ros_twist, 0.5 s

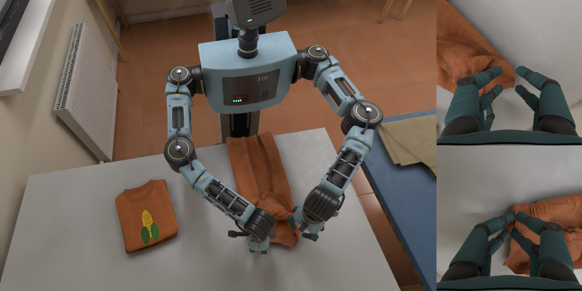R 582 -66 825, 1 3 -100, -98 17 0, 0, tips 19 2 130, 19 17 130, -19 10 132, -19 -6 132. L 569 83 887, -1 0 -100, 76 65 0, 22, tips 19 19 131, 19 -19 131, -19 -19 132, -19 19 131. Base. Camera 760 -166 1753, -53 2 -84, 14 99 -6

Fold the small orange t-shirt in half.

right_twist: {linear: {x: 0.000, y: 0.000, z: 0.000}, angular: {x: 0.00, y: 0.00, z: 0.00}}
right_gripper: {position: 0.000}
right_thumb: {thumb_x: 0.000, thumb_y: 0.000, thumb_z: 0.000}
right_index: {index_x: 0.000, index_y: 0.000, index_z: 0.000}
right_middle: {middle_x: 0.000, middle_y: 0.000, middle_z: 0.000}
right_ring: {ring_x: 0.000, ring_y: 0.000, ring_z: 0.000}
left_twist: {linear: {x: 0.004, y: -0.004, z: -0.001}, angular: {x: 0.00, y: -0.01, z: -0.59}}
left_gripper: {position: 0.022}
left_thumb: {thumb_x: 0.000, thumb_y: 0.000, thumb_z: 0.000}
left_index: {index_x: 0.000, index_y: 0.000, index_z: 0.000}
left_middle: {middle_x: 0.000, middle_y: 0.000, middle_z: 0.000}
left_ring: {ring_x: 0.000, ring_y: 0.000, ring_z: 0.000}
cmd_vel: {linear: {x: 0.000, y: 0.000}, angular: {z: 0.000}}
